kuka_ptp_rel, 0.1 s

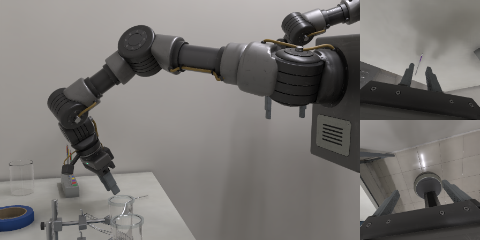R joints 126 -10 -117 86 -59 37 -172, 495 46 1081, 0 0 -100, 0 -100 0, 110. L joints 107 43 133 69 72 30 97, 430 615 897, 18 -43 -88, 93 37 0, 30. Torso joints 737. Camera -697 694 1258, 96 -24 -15, -24 -97 0

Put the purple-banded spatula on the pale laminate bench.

R: PTP_REL {A1 -0.05, A2 -0.07, A3 -0.02, A4 -0.04, A5 0.01, A6 -0.04, A7 0.03}
L: PTP_REL {A1 3.74, A2 0.44, A3 -0.40, A4 0.92, A5 -1.54, A6 2.95, A7 -0.52}
